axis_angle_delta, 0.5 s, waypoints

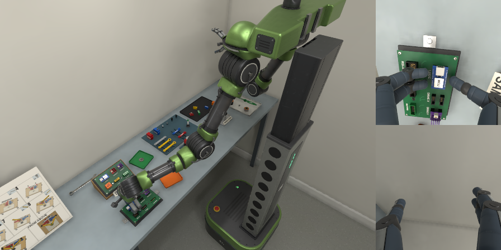R 614 -312 463, 96 -17 -21, 20 -3 98, 126, tips 0 -75 146, 12 74 147, -12 74 147. L 274 711 24, -4 -1 -100, 100 6 -4, 36, tips 0 27 129, 12 -25 130, -12 -25 130. Base. Camera -357 946 1077, 53 -54 -65, -72 -70 -1

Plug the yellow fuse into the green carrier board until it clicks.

right position: 0.0 0.0 0.0; rotation: 0.88 0.47 -0.03 0.1; index: 0.0 0.0 0.0; middle: 0.0 0.0 0.0
left position: 5.1 -12.4 8.4; rotation: -0.02 -0.03 -1.00 9.4; gripper: 3.6; thumb: 0.0 0.0 0.0; index: 0.0 0.0 0.0; middle: 0.0 0.0 0.0
